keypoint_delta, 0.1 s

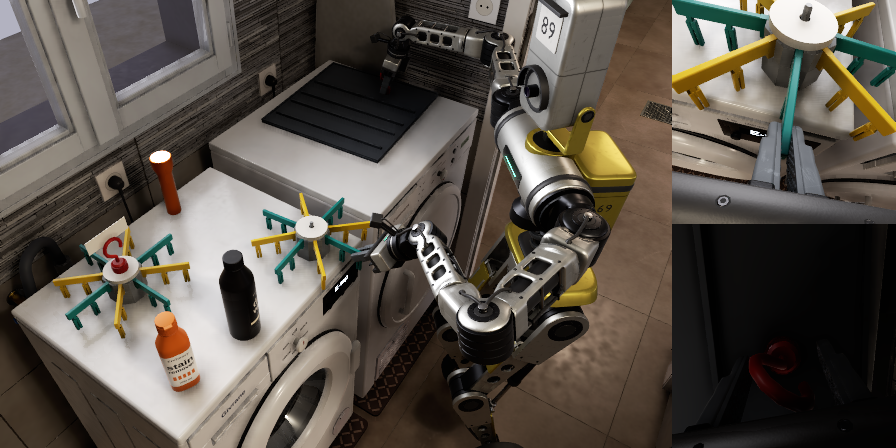R 171 937 1654, -18 98 12, 36 -5 93, 60. L 57 942 891, -64 65 41, 54 0 84, 7. Base. Camera 1915, 0 69 73, 100 0 0

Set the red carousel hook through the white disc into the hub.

R482501512544503474515508482 L500500500497500496502500504 B500500500
